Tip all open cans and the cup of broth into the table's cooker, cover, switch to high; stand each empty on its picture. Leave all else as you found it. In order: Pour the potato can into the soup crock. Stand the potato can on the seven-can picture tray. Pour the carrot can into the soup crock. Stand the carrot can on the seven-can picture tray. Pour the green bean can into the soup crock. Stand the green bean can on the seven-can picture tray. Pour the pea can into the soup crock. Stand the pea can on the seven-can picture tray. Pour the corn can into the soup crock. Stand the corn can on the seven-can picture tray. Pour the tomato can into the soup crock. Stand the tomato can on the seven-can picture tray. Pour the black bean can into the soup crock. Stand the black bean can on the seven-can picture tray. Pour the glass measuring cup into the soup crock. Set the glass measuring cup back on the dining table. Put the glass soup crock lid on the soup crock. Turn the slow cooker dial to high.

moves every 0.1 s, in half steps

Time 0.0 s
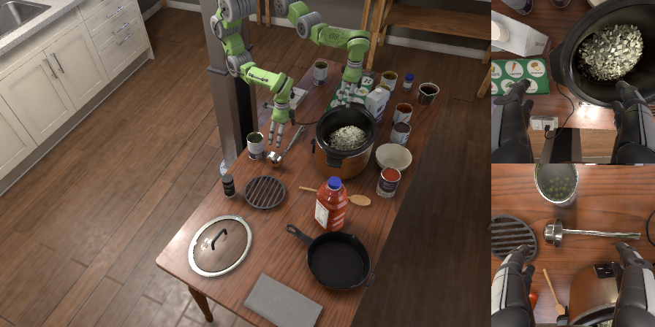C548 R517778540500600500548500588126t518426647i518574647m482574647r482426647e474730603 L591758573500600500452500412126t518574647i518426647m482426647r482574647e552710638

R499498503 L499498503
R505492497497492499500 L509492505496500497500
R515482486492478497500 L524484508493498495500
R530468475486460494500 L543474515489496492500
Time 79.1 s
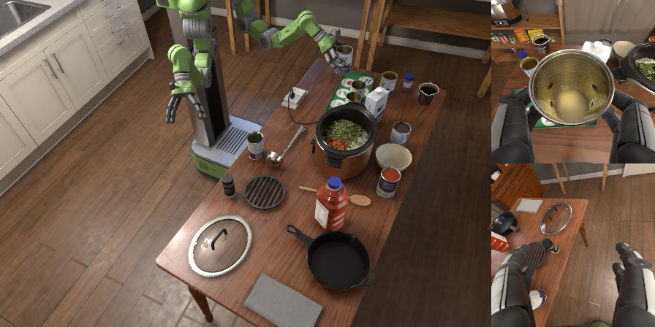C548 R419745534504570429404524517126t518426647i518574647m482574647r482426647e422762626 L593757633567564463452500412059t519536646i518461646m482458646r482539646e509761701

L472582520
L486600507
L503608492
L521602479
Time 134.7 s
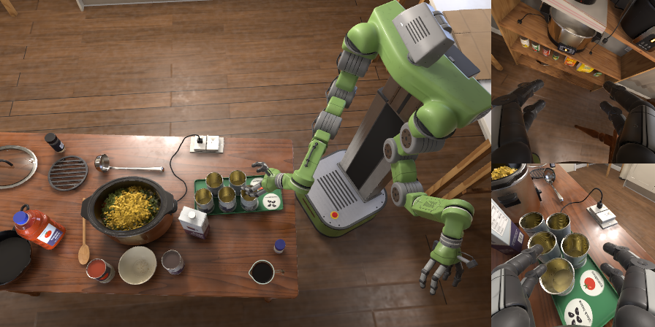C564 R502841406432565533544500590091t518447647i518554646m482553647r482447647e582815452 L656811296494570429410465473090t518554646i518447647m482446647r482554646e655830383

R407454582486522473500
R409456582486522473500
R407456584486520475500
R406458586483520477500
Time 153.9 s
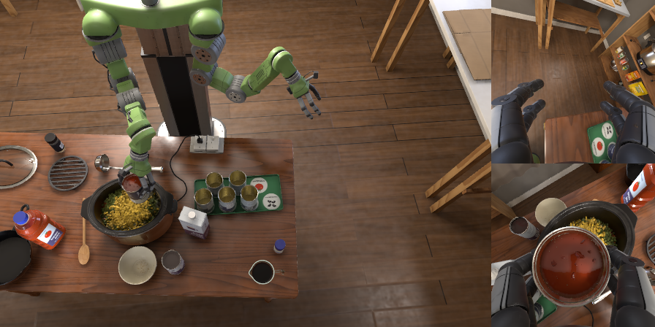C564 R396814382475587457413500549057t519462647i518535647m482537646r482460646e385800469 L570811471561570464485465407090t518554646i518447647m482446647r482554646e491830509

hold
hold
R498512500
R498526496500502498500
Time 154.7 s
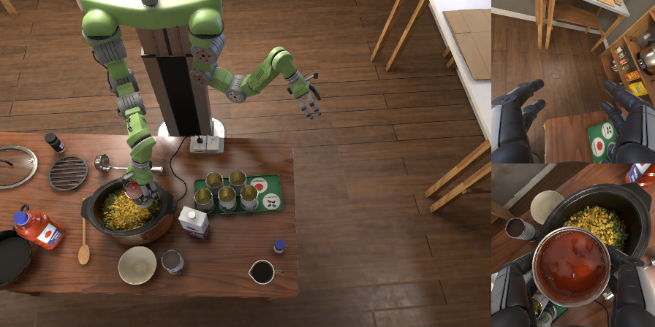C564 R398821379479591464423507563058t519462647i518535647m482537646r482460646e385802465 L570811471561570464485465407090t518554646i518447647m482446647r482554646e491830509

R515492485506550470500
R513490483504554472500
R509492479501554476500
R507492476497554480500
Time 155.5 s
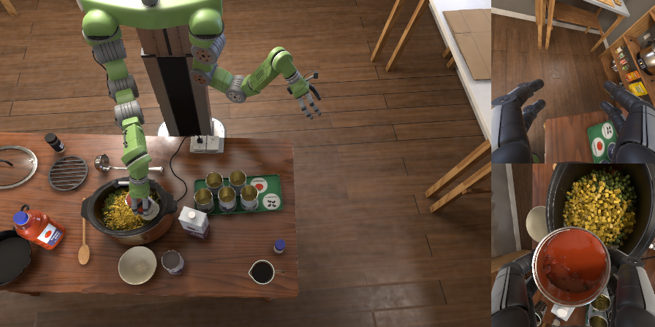C564 R402821369486596476493523597058t519462647i518535647m482537646r482460646e387794450 L570811471561570464485465407090t518554646i518447647m482446647r482554646e491830509

R490494475491552485500
R488494475491550487500
R486494475489550487500
R485496477487548489500
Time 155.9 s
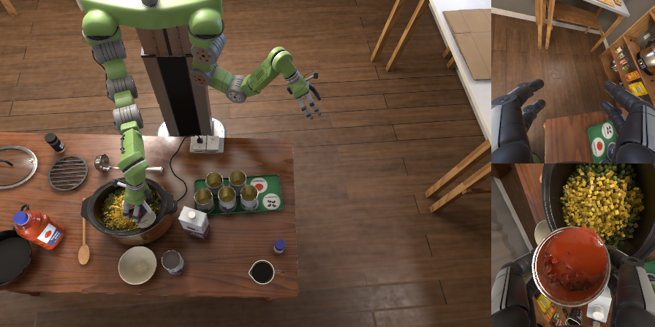C564 R400821363485596475530529591058t519462647i518535647m482537646r482460646e387793445 L570811471561570464485465407090t518554646i518447647m482446647r482554646e491830509

R481496481485546489500
R479496481485544491500
R477496483483544491500
R477496483481542491500
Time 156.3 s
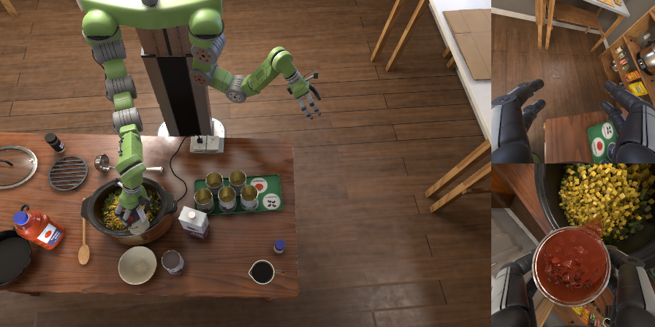C564 R396821358483594470556534576058t519462647i518535647m482538646r482460646e386796444 L570811471561570464485465407090t518554646i518447647m482446647r482554646e491830509

R477496485478540493500
R479498487478536493500
R479498489476534495500
R477500489472534494500
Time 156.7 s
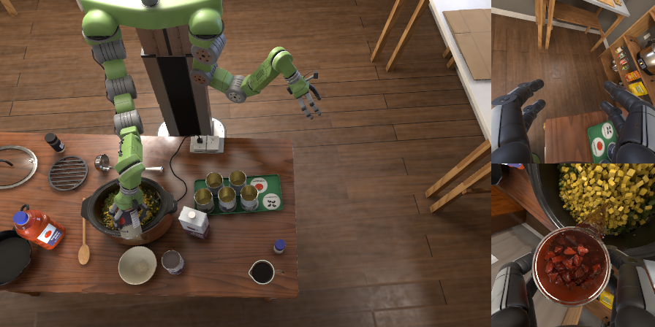C564 R391821354477589460577542549058t519462647i518535647m482538646r482460646e385801444 L570811471561570464485465407090t518554646i518447647m482446647r482554646e491830509

R477500491468530496500
R479502491466528498500
R480506493464524500500
R480506495462522502500
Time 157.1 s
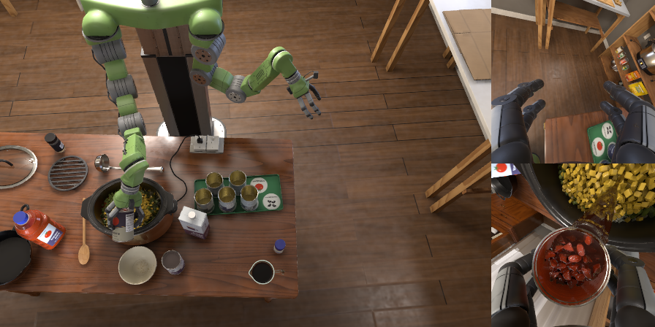C564 R387822351469577445584549522058t519462647i518535647m482538646r482460646e385811448 L570811471561570464485465407090t518554646i518447647m482446647r482554646e491830509

R482508497460518504500
R486508499460516504500
R488510501460512506500
R488504503458512505500
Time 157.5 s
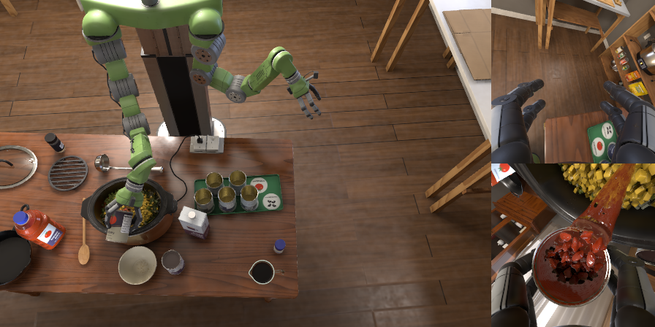C564 R384824350460558429584555498057t519462647i518535647m482538646r482460646e385824456 L570811471561570464485465407090t518554646i518447647m482446647r482554646e491830509

R492500507457510507500
R493492510457508507500
R495484514457506509500
R497474516455504509500
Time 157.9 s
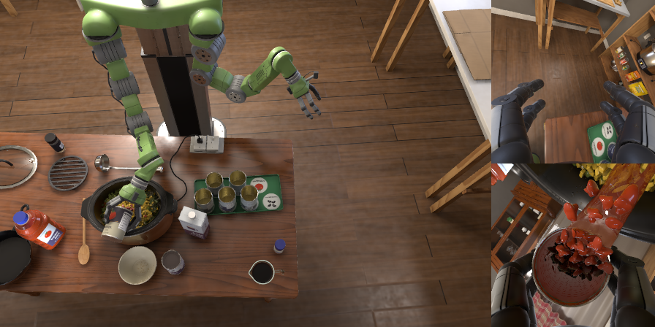C564 R383822351454536419580556479057t519462647i518535647m482538646r482460646e385834465 L570811471561570464485465407090t518554646i518447647m482446647r482554646e491830509

R499466520455504509500
R499464522455502509500
R501466522453502511500
R501474522453502511500
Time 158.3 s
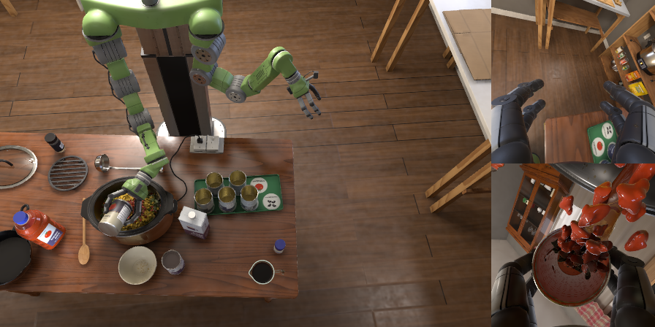C564 R383814355451502413575551458057t519462647i518535647m482538646r482460646e384841473 L570811471561570464485465407090t518554646i518447647m482446647r482554646e491830509

R503480520459500509500
R503488516470498506500
R501496510482498503500
R498498506492500501500
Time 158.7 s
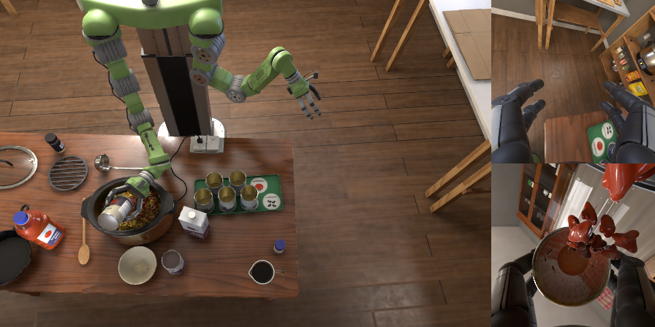C564 R384811358452484414574546450057t519462647i518535647m482538646r482460646e382845478 L570811471561570464485465407090t518554646i518447647m482446647r482554646e491830509

hold
hold
hold
hold
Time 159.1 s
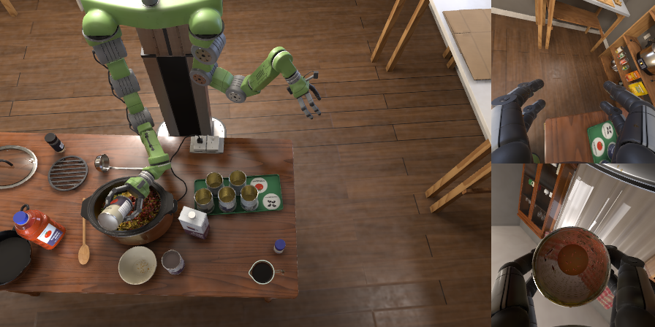C564 R384811358452483414573545450057t519462647i518535647m482538646r482460646e382845478 L570811471561570464485465407090t518554646i518447647m482446647r482554646e491830509

hold
hold
hold
R496504494516500497500
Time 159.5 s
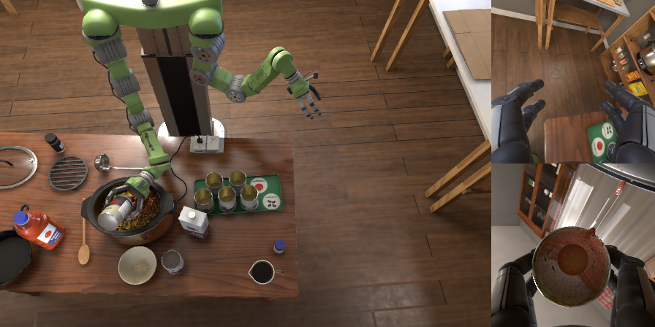C564 R384811358451484414573546450057t519462647i518535647m482538646r482460646e382845478 L570811471561570464485465407090t518554646i518447647m482446647r482554646e491830509

R493510486535502492500
R492526475555500487500
R494542472567498484500
R498546474577494485500
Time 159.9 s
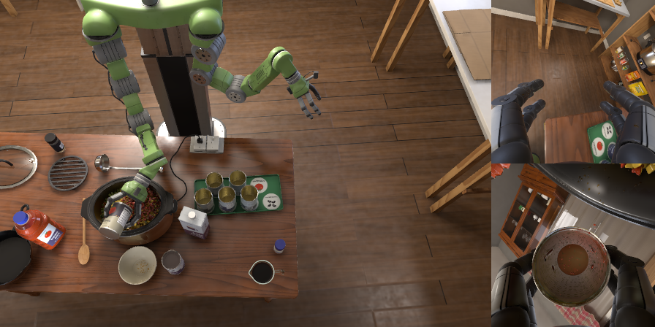C564 R383819352452523415578555470057t519462647i518535647m482538646r482460646e384839471 L570811471561570464485465407090t518554646i518447647m482446647r482554646e491830509

R501536478581490485500
R507512488581484485500
R514490499581480487500
R523478511579470493500
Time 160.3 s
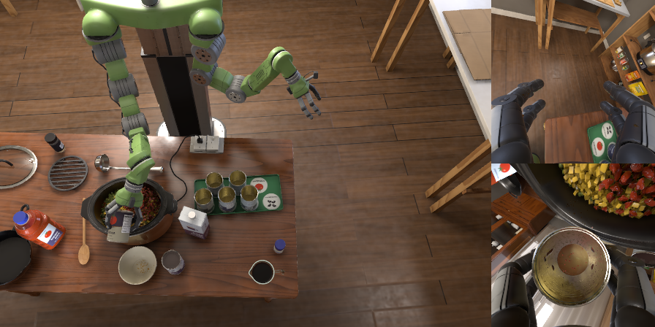C564 R385823351465570437584553511057t519462647i518535647m482538646r482460646e385822455 L570811471561570464485465407090t518554646i518447647m482446647r482554646e491830509

R527474518572462496500
R521466519558452502500
R511456519542444505500
R509458523532440506500
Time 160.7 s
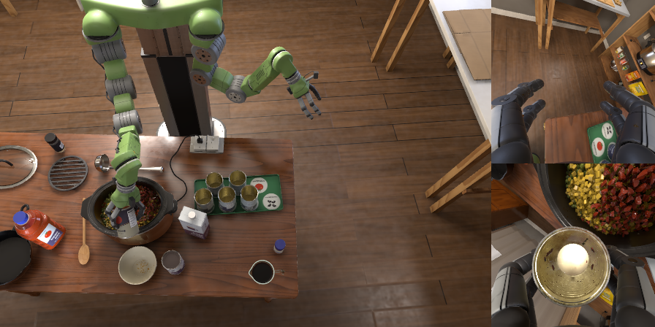C564 R390816354481589458570542557057t519462647i518535647m482538646r482460646e384802445 L570811471561570464485465407090t518554646i518447647m482446647r482554646e491830509

R508470527528440508500
R512482529527440512500
R514490529527440516500
R514492529523440519500
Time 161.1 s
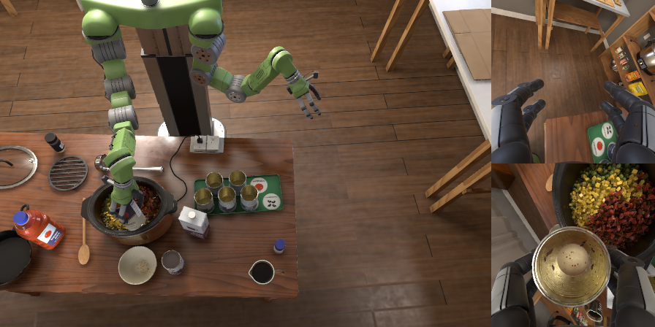C564 R393813360488595470536532588057t519462647i518535647m482538646r482460646e383793444 L570811471561570464485465407090t518554646i518447647m482446647r482554646e491830509

R514496529521440521500
R514500531519440523500
R514500531517440523500
R514500529512440525500
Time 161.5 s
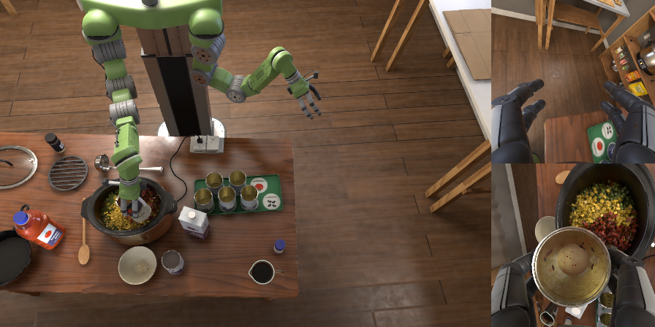C564 R397813366484596476491523597057t519462647i518535647m482538646r482460646e385788447 L570811471561570464485465407090t518554646i518447647m482446647r482554646e491830509

R514502529510440527500
R512502529506440526500
R514504531504440526500
R514504533502440526500
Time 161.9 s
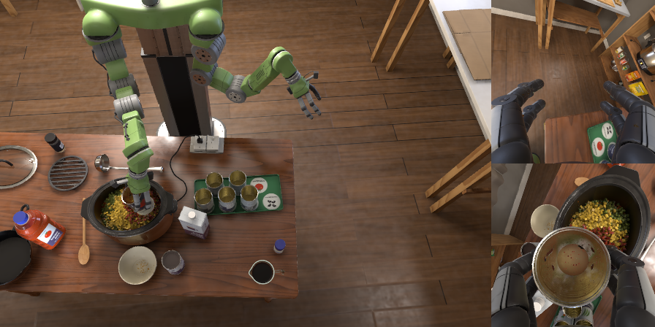C564 R400814371477593472447513584057t519462647i518535647m482538646r482460646e388788453 L570811471561570464485465407090t518554646i518447647m482446647r482554646e491830509

R516504533500440526500
R516504535496438526500
R516504537493438522500
R516504539493440518500
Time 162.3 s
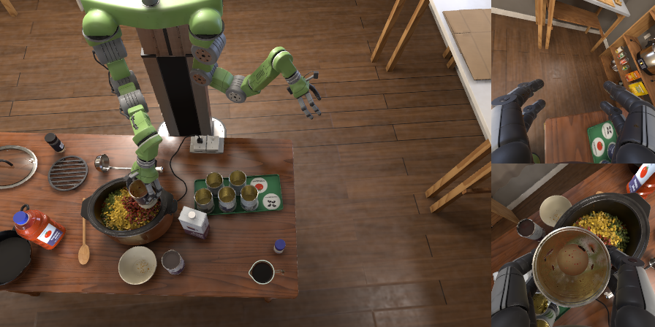C564 R404815378477588458415503553057t519462647i518535647m482538646r482460646e389796463 L570811471561570464485465407090t518554646i518447647m482446647r482554646e491830509

R516502539495442512500
R516500537498452506500
R512498533500464502500
R507498520500480500500
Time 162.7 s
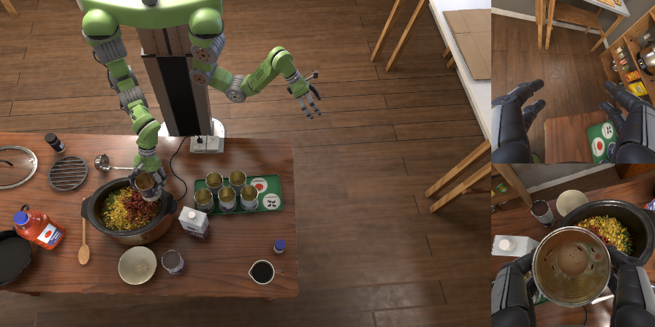C564 R407815385488586451403500523057t519462647i518535647m482538646r482460646e386802473 L570811471561570464485465407090t518554646i518447647m482446647r482554646e491830509

hold
hold
hold
hold
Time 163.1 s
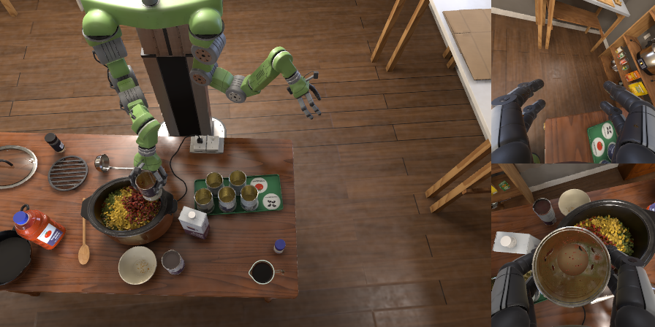C564 R408815385489587451403500522057t519462647i518535647m482538646r482460646e385803473 L570811471561570464485465407090t518554646i518447647m482446647r482554646e491830509

hold
hold
B497505498
B493514495
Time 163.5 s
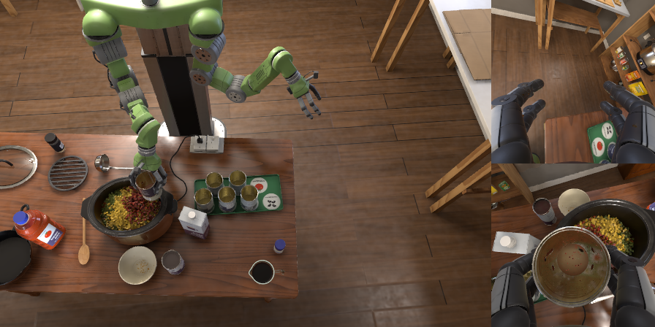C564 R408815385489587451403500523057t519462647i518535647m482538646r482460646e386803474 L570811471561570464485465407090t518554646i518447647m482446647r482554646e491830509

B487524490
B482534486
B477543483
B474550481
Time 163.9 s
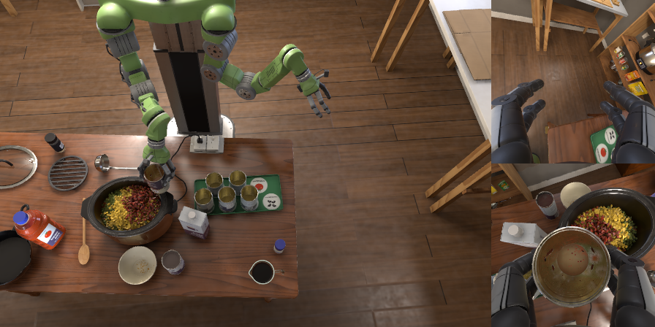C564 R415815392487587452403500526057t519462647i518535647m482538646r482460646e396803482 L580810472560570461481465408090t518554646i518447647m482446647r482554646e503830513

B471556478
B470560476
B468562475
B468562476
